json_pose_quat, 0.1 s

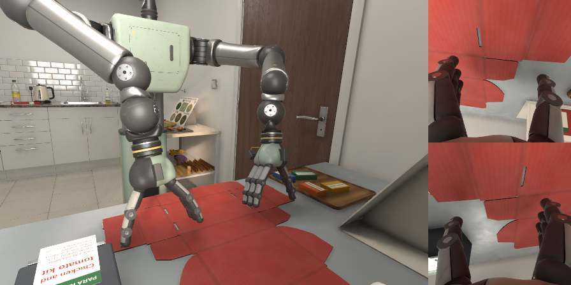R 658 -156 868, 27 10 -96, 1 99 10, 126, tips 0 -75 145, 23 74 147, 0 74 147, -23 74 147. L 664 151 864, 25 -11 -96, 5 99 -10, 126, tips 0 76 145, 23 -74 147, 0 -74 147, -23 -74 147. Base. Camera 1074 -290 1146, -83 50 -22, 51 86 3
{"right": {"position": [0.658, -0.156, 0.868], "rotation": [0.134, 0.010, 0.990, 0.050], "gripper": 0.126, "thumb": [0.000, -0.075, 0.145], "index": [0.023, 0.074, 0.147], "middle": [0.000, 0.074, 0.147], "ring": [-0.023, 0.074, 0.147]}, "left": {"position": [0.664, 0.151, 0.864], "rotation": [0.127, 0.020, 0.990, -0.052], "gripper": 0.126, "thumb": [0.000, 0.076, 0.145], "index": [0.023, -0.074, 0.147], "middle": [0.000, -0.074, 0.147], "ring": [-0.023, -0.074, 0.147]}, "base": [0.000, 0.000, 0.000]}

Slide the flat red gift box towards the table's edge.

{"right": {"position": [0.657, -0.156, 0.856], "rotation": [0.134, 0.009, 0.990, 0.049]}, "left": {"position": [0.663, 0.151, 0.852]}}
